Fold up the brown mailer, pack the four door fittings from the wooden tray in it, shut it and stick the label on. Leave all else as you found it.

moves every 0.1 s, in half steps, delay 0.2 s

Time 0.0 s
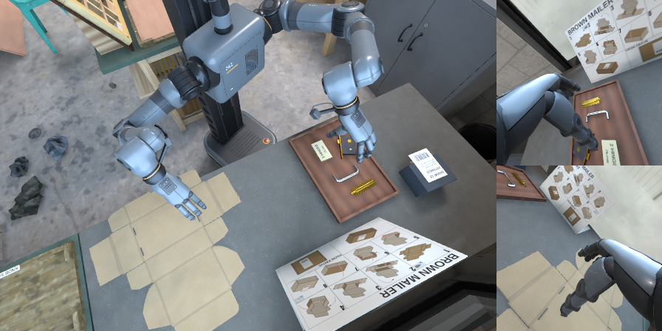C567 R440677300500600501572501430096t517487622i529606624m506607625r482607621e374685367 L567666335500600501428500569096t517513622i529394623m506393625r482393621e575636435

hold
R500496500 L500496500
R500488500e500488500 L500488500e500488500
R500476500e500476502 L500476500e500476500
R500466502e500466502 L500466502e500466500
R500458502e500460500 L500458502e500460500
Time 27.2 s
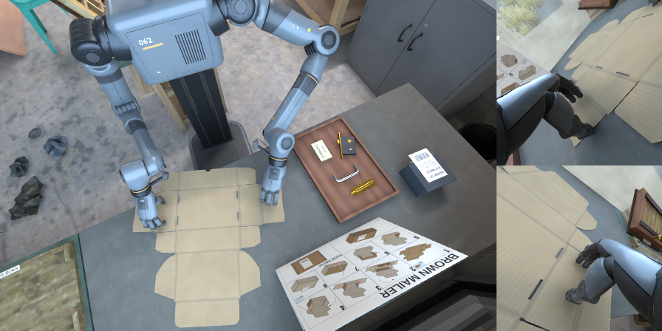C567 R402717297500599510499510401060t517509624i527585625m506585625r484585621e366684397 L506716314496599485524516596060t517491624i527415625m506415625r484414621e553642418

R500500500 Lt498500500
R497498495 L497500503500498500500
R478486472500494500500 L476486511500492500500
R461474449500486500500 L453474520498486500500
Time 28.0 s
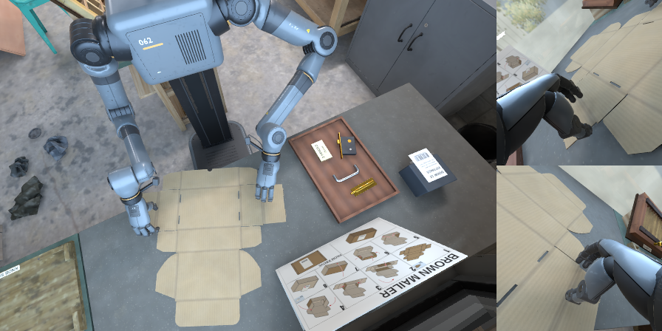C567 R396714289499599511507511401060t517509624i527585625m506585625r484585621e362682389 L500713317497599484517516597060t516491624i527415625m506415625r484414621e552646421

R500520500 L500516502500500500500
L500506500
Lt500501500
hold
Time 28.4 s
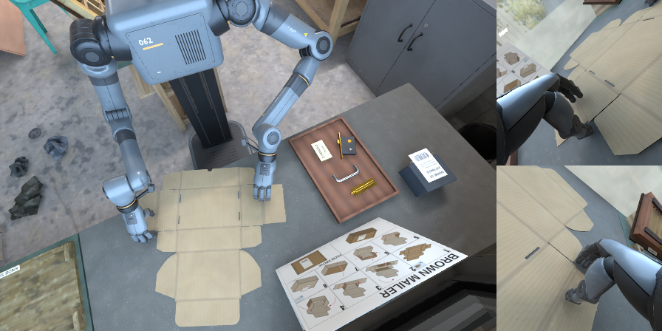C567 R393718285499599511511511401060t517509624i527585625m506585625r484585621e360682387 L498716318497599485514516598060t517491623i527415625m506415625r484414621e550649422

R502500502 L500504498t501501500
R508500509 L492504493
R513498514 L487502486
R514498516500502500500 L496502489500502500500
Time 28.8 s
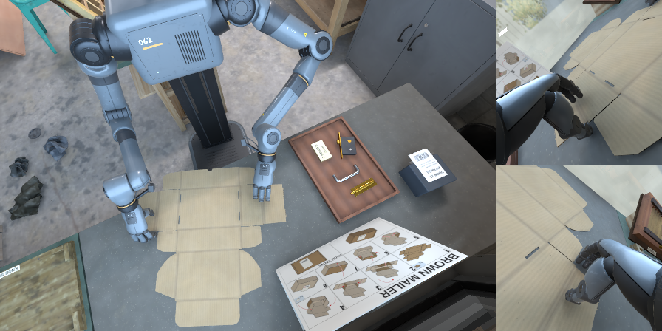C567 R393718285499599510511510401060t517509624i527585625m506585625r484585621e361682387 L498716318498599485514515598060t516491623i527415625m506415625r484414621e550649421

R514500516500504500500 L511502494500504500500
R516500517500506500500 L520502496498506500500t501499501
R519498521500506500500 L524502497498506500500t501498501
R519500523500506500500 L526502497500506500500
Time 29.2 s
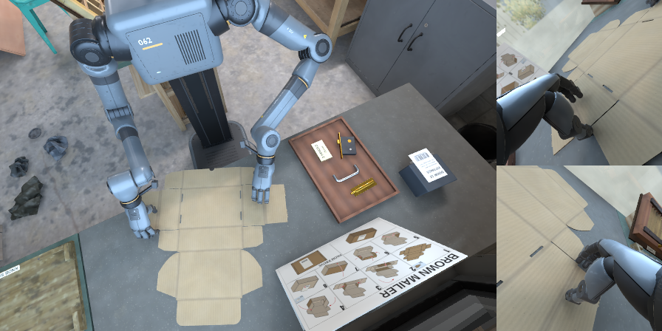C567 R395718289499599510509510401060t517509624i527585625m506585625r484585621e362683390 L497716316498599485516515598062t517493623i527415625m506415625r484414621e550649419

R519500523500508500500 L526504497500506500500t499499500
R517500521500508500500 L526504497500508500500
R517500521500506498500 L526502497500508500500
R516500517502506500500 L522502497498506500500t497501499
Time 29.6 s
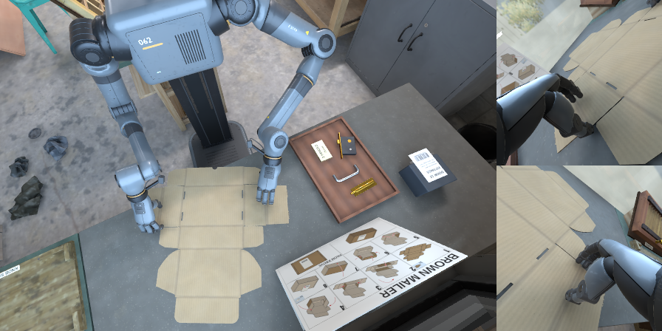C567 R399717293499599510503510401060t517509624i527585625m506585625r484585621e364684394 L502716315496599485520515597059t519491624i527415625m506415625r484414621e552646419

R513500514502504500500 L518502498498504500500
R508500509500502500500 Lt497502499
hold
hold
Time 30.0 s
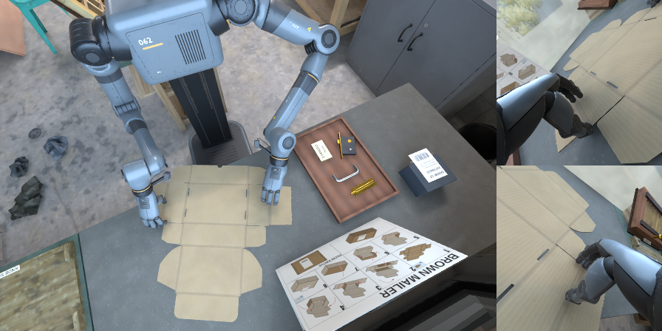C567 R403717297500599510499510401060t517509624i527585625m506585625r484585621e367684397 L506716315496599485525516596059t517490623i527415625m506415625r484414621e554642419

Lt499502500
hold
Lt500502501
R500482500 L500482500
R500450500 L498448500
R500442500498496498500 L489436506502498498500t501500500e518454496
